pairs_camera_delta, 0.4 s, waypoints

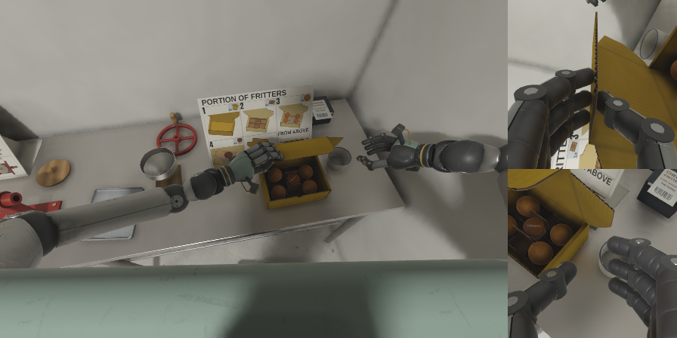R 351 -50 689, -50 -10 86, 63 -72 29, 29, tips 0 -24 145, 23 22 146, 0 22 146, -23 22 146. L 63 -43 672, 88 -38 29, 3 64 76, 0, tips 0 10 145, 23 -7 147, 0 -7 147, -23 -7 146. Base. Camera 1616, 0 -51 -86

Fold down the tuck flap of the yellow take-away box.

R: position x=-12 y=-43 z=+20 rotation rx=-4.4 ry=-4.4 rz=-12.8 grip=+5 thumb thumb_x=+0 thumb_y=-3 thumb_z=+0 index index_x=+0 index_y=+2 index_z=+0 middle middle_x=+0 middle_y=+2 middle_z=+0 ring ring_x=+0 ring_y=+2 ring_z=+0 | L: position x=-10 y=+1 z=+1 rotation rx=+0.0 ry=+0.0 rz=+0.1 grip=+3 thumb thumb_x=+0 thumb_y=+2 thumb_z=-1 index index_x=+0 index_y=-1 index_z=-1 middle middle_x=+0 middle_y=-2 middle_z=-1 ring ring_x=+0 ring_y=-2 ring_z=-1 | base forward=+0 left=+0 turn_left=+0.0
